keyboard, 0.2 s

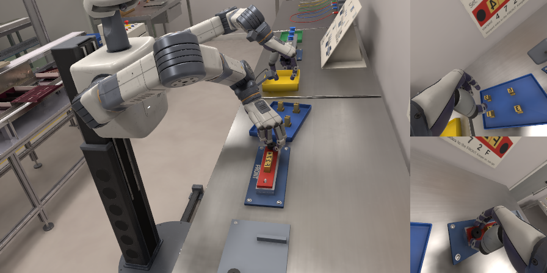R 121 556 859, 2 100 -2, 54 -3 -84, 32, tips 15 23 124, 24 70 125, 7 70 126, -10 41 64, -22 40 57. L 209 452 1105, 0 100 0, -96 0 27, 22, tips 15 -21 124, 15 -73 125, 6 -43 74, -10 -40 66, -21 -39 60. Base. Camera 612, -7 51 86, 99 14 0

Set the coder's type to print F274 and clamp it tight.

R> q22 j1 x1 L> x1
